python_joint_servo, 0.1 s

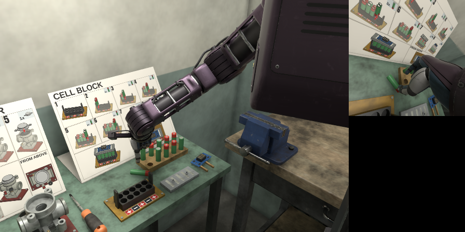R joints 38 34 -78 77 15 -78 119, 471 -235 888, 0 1 -100, 52 -85 -1, 20, tips 12 16 104, 12 62 105, 5 37 62, -8 34 55, -18 33 50. Torso joints 899. Camera 79 393 1415, 35 -81 -47, -92 -40 2
arm.servo_j([0.664, 0.595, -1.369, 1.345, 0.259, -1.362, 2.075])
arm.gripper.move(0.020)
arm.move_thumb(0.012, 0.016, 0.104)
arm.move_index(0.012, 0.062, 0.105)
arm.move_middle(0.005, 0.037, 0.062)
arm.move_ring(-0.008, 0.034, 0.055)
arm.move_little(-0.018, 0.033, 0.050)
torso.move(0.899)

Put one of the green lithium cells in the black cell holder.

arm.servo_j([0.654, 0.519, -1.324, 1.197, 0.277, -1.379, 2.137])
arm.move_thumb(0.012, 0.017, 0.104)
arm.move_index(0.013, 0.062, 0.105)
